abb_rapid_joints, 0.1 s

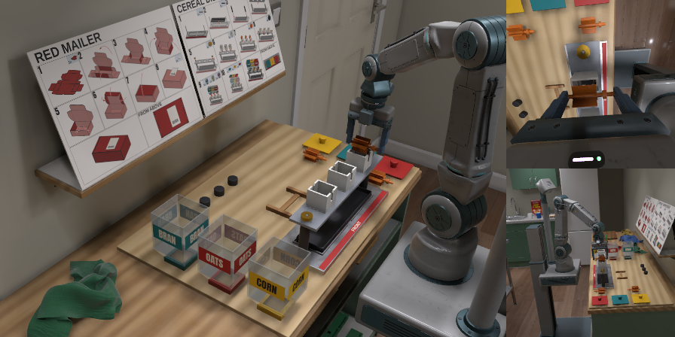R joints 16 0 -15 125 1 55 57, 357 -174 218, 0 2 -100, -100 -2 0, 85. Torso joints 481. Base. Camera -115 1111 967, 46 -71 -54, -82 -57 4
MoveAbsJ [16.3,-0.1,-14.8,125.2,1.5,55.3,56.7], vmax, fine, tool0;
g_MoveTo 85.0;
Set_torso [481.3];
Set_base [0.0,0.0,0.0];

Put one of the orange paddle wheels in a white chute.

MoveAbsJ [16.4,1.7,-15.0,127.1,2.2,51.7,55.9], vmax, fine, tool0;
g_MoveTo 79.1;
Set_base [-0.1,0.0,0.0];
